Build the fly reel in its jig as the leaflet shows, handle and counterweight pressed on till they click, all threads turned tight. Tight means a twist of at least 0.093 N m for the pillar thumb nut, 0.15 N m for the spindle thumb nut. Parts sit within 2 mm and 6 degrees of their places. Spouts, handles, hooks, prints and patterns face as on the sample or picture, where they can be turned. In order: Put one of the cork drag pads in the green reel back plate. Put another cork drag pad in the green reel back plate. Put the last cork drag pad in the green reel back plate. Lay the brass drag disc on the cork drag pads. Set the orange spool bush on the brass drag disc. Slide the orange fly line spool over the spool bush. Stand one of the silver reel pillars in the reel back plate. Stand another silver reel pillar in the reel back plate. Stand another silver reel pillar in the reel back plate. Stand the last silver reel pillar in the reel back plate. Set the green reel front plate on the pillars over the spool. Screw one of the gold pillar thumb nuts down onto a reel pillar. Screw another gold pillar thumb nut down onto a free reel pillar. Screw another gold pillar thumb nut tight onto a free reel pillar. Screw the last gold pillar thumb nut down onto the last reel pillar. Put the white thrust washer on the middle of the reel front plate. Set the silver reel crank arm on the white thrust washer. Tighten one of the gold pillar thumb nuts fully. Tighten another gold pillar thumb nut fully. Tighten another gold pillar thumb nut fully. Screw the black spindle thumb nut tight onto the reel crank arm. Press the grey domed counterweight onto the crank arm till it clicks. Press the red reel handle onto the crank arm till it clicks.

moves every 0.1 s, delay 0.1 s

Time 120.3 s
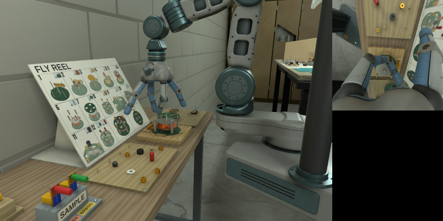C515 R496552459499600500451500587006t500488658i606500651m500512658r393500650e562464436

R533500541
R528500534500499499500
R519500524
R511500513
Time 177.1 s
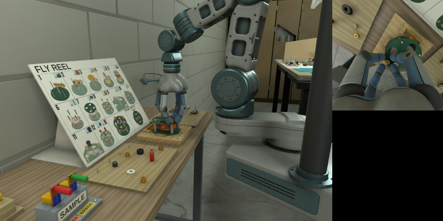C515 R505562462500600500534500594024t500478657i522500658m500522658r478500657e558464426

R500500501500446500500
R500500500500446500500
R500500500500446500500
R501500500500446500500
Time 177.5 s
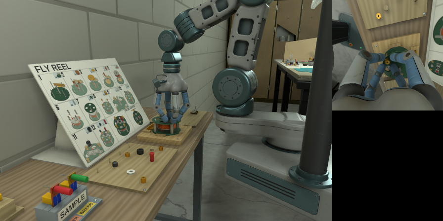C515 R505562462500600500457500590024t500478657i522500658m500522658r478500657e562464431

R501500500500446500500
R500500500500446500500
R499500500500446500500
R500500500500446500500
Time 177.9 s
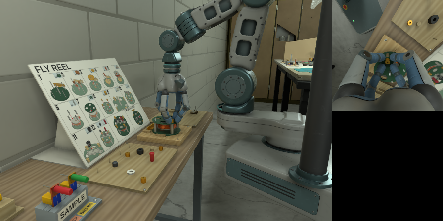C515 R505562462500600501405500532024t500478657i522500658m500522658r478500657e565464437

R500500500500446500500
R500500500500446499500
R500500500500446499500
R500500500499446500500
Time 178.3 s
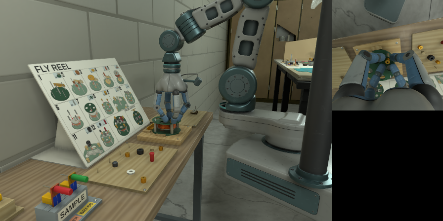C515 R505562462500600501411501455024t500478657i522500658m500522658r478500657e566464443

R500500500499446500500
R500500501500446500500
R500500500500446500500
R501500500500446500500
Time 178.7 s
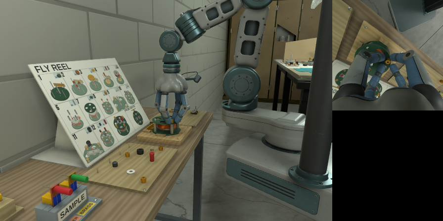C515 R505562462500600500470500405024t500478657i522500658m500522658r478500657e567464448

R501500500500446500500
R500500500500446501500
R500500500500446500500
R500500500500447500500
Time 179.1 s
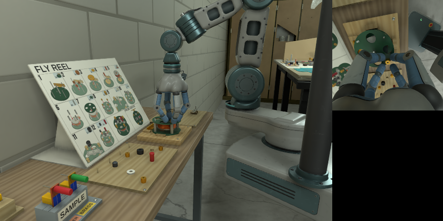C515 R505562462500600500547500412024t500478657i522500658m500522658r478500657e568463452

R500500500500454500500
R500500500500463500500
R500499500500479500500
R500499500500492500500
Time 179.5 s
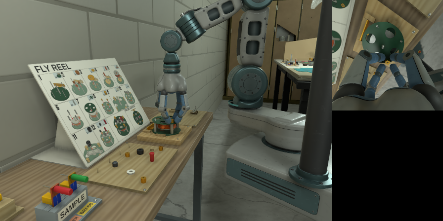C515 R505562462500600500585500448024t500478657i522500658m500522658r478500657e568463455

hold
hold
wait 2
R500501500
hold
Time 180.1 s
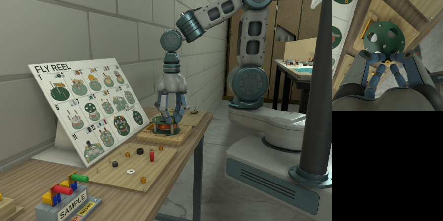C515 R505562462500600500586500449024t500478657i522500658m500522658r478500657e569463455

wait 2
Rt500504500i494500500m500495500r505500500
hold
Rt500505500i494500500m500495500r505500500
Rt500505500i494500500m500495500r505500500
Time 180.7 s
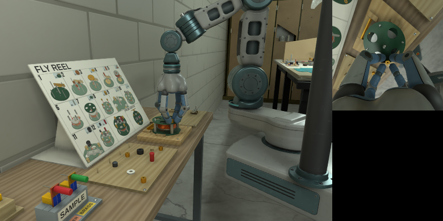C515 R505562462500600500586500449017t500481657i517500658m500518658r482500657e568463455

Rt500505500i494500500m500495500r505500500
Rt500505500i494500500m500495500r505500500
Rt500501500i498500499m500499500r501500500
Rt500503498i492500495m500493496r507500496
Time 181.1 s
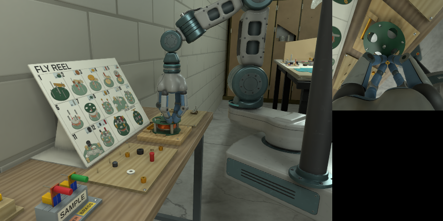C515 R505562462500600500586500449010t500486658i514500659m500515659r485500659e569463455

Rt500507496i486500492m500487493r513500493
Rt500510494i483500490m500484490r516500490
R500500500500507500500t500509495m500485491r515500491
R500500500500519500500
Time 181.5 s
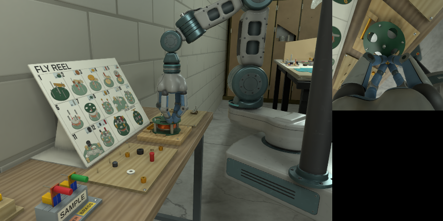C515 R505562462500600500584500446007t500487657i513500658m500513657r486500657e568463455

R500500500500532500500t500505497i489500494m500490495r510500495e500500492
R500499500500545501500i488500493m500489494r511500494
R500499500500552500500t500507497i486500493m500488494r513500494
R500500500500554500500t500508496i485500492m500486493r514500493
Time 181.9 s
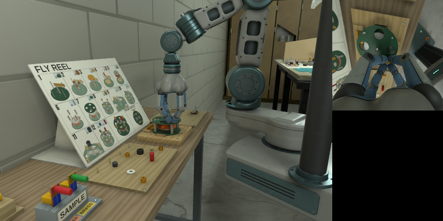C515 R505562462500600500539500408008t500486657i513500658m500513657r486500657e568463451

R500500500500555500500i484500491m500486492r515500492
R500499500500555500500t500508496m500485492
R500500500500555500500
R500500500500555500500
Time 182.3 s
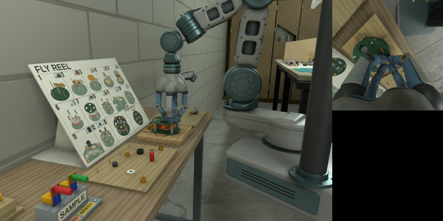C515 R505562462500600500460500408008t500487657i513500657m500513657r486500657e568464447

R500499500500555500500
R500499500500555500500
R500500500500554500500
R500500500500554500500e494500484
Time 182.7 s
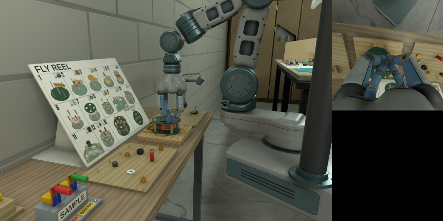C515 R505562462500600500410500456008t500487657i513500657m500513657r486500657e567464443

R500499500500555500500
R500499500500555500500
R500499500500555500500
R500499500500555500500
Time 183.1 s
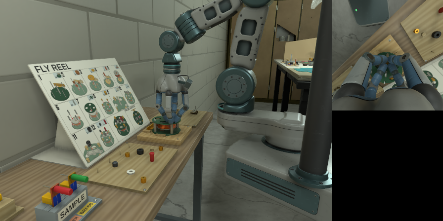C515 R505562462500600500410500543008t500487657i513500657m500513657r486500657e564464436

R500499500500554500500
R500499500500554500500
R500499500500555500500
R500500500500555500500
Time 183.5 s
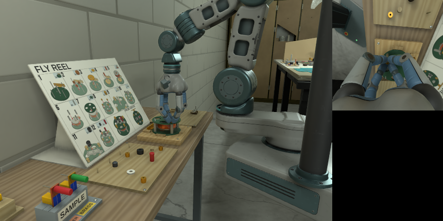C515 R505562462500600500468500595008t500487657i513500657m500513657r486500657e561464430

R500500500500555500500
R501499500500555500500
R501499500500554500500
R500499500500554500500
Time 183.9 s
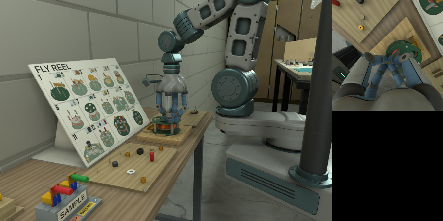C515 R505562462500600500546500589008t500487657i513500657m500513657r486500657e558464425

R500499500500555500500
R500499500501555500500
R500500500501555500500
R500499500500555500500
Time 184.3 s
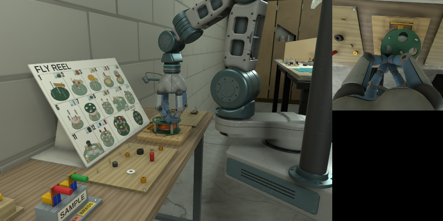C515 R505562462500600500593500538008t500487657i513500657m500513657r486500657e555463422

R500499500500551500500
R500499500500543500500
R500499500500530500500t500506497i487500494m500488494r513500493
R500499500500514500500i488500494m500489494r512500493
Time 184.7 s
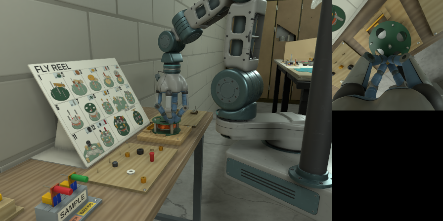C515 R505562462500600500595500467008t500487657i513500658m500514657r486500657e552463419

Rm500488494
Rt500507496i485500492m500486492r514500492
Rt500508496i484500491m500485492r516500491
R500499500500498500500t500504498i492500496m500492496r508500496
R500499500500495500500t500500501i501500500m500501500r499500500
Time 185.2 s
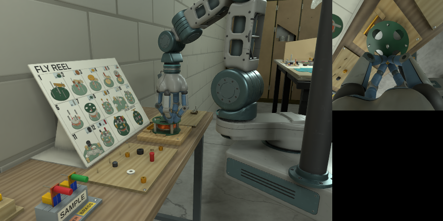C515 R505562462500600500594500465008t500486657i513500658m500514657r486500657e552463419

R500499500500488500500t500498500i502500500m500502500r498500500
R500499500500479500500t500496500i504500500m500504500r496500500
R500499500500467500500t500493500i508500500m500507500r494500500
R500499500500456500500i507500499
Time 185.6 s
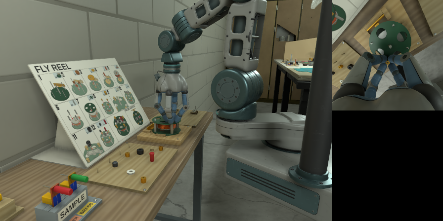C515 R505562462500600500599500488014t500483657i516500658m500517658r483500657e553463420

R501500500500449500500i504500499m500504500
R501501500500446500500t500499500
R500500500500446500500
R500500500500446500500
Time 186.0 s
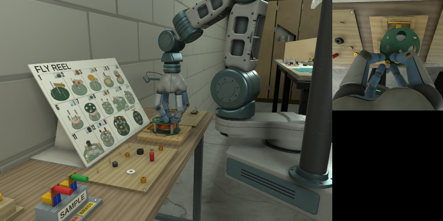C515 R505562462500600500581500559024t500479657i521500657m500522658r479500658e556464423

R500500500500446500500
R500500500499446500500
R500500501499446499500
R500500501500446500500
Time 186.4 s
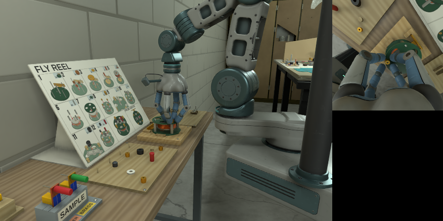C515 R505562462500600500515500599024t500479657i521500657m500522658r478500658e559464427

R500500500500446500500
R501500499500446500500
R500500500500446500500
R500500500500446500500
